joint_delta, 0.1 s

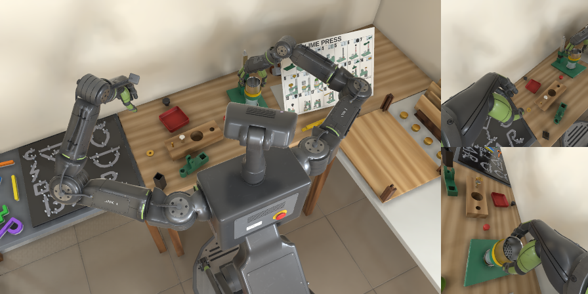R joints 85 63 -73 96 103 -66 -24, 507 -254 175, 3 1 -100, 57 82 3, 61, tips 14 5 124, 24 81 126, 7 81 126, -10 43 56, -22 42 51. L joints 103 56 -45 105 100 -103 44, 398 225 411, -6 -25 -97, -96 26 -1, 35, tips 16 -21 125, 21 -72 125, 5 -72 125, -13 -72 122, -27 -75 109. Torso joints 334. Base. Camera -429 274 1309, 52 -21 -83, -41 -91 -3

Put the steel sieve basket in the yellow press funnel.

R513497508496505482505518t500496500i500511499m500512500r500498504l500499503 L500500500500500500500501t500500500i500499500m500500500r500500500l500500500 B500500500
